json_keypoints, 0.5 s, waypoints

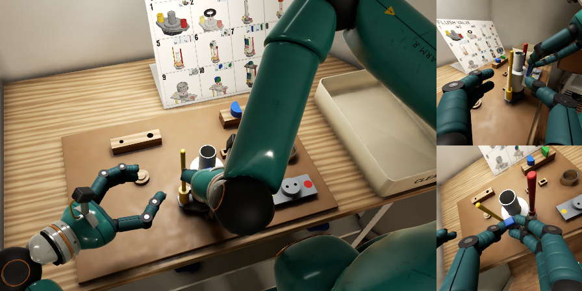R 396 -71 193, 58 -35 -74, -72 -65 -25, 4, tips 0 -11 145, 12 15 147, -12 6 144. L 458 24 194, 5 -98 -20, -100 -5 -1, 51, tips 0 35 146, 12 -33 147, -12 -33 147. Base. Camera 145 207 770, 39 -47 -79, -72 -69 6
{"right": {"points": [326.9, -29.5, 282.0, 404.7, -63.3, 196.3, 387.4, -79.0, 190.1], "thumb": [0.0, -10.9, 145.0], "index": [11.5, 14.8, 146.9], "middle": [-11.5, 5.8, 144.1]}, "left": {"points": [452.8, 141.2, 218.1, 423.2, 22.1, 194.1, 493.7, 25.4, 194.5], "thumb": [0.0, 34.7, 145.7], "index": [11.5, -32.9, 147.0], "middle": [-11.5, -33.2, 146.9]}, "base": [0.0, 0.0, 0.000]}

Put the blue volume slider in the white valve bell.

{"right": {"points": [326.9, -29.5, 276.3, 403.2, -64.6, 190.0, 388.9, -77.6, 184.9], "thumb": [0.0, -2.9, 142.0], "index": [11.5, 1.8, 141.9], "middle": [-11.5, 4.9, 143.2]}, "left": {"points": [453.0, 140.8, 219.3, 423.2, 21.9, 194.5, 493.6, 25.0, 195.1], "thumb": [0.0, 35.1, 145.6], "index": [11.5, -32.8, 146.9], "middle": [-11.5, -32.9, 146.8]}, "base": [0.6, 0.2, 0.000]}
